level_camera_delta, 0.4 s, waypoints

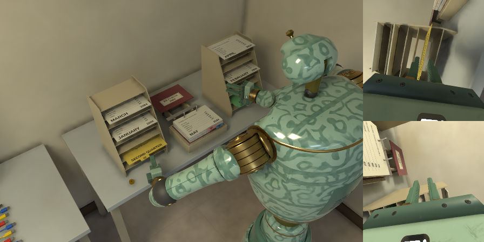R 171 1006 1287, -83 3 56, -2 -100 3, 22. L -204 1167 982, -27 -1 96, 1 100 1, 22. Base. Camera 2041, -4 69 73, 100 6 0

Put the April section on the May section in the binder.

R580431627502500501500 L500500500500500500501 B500500500
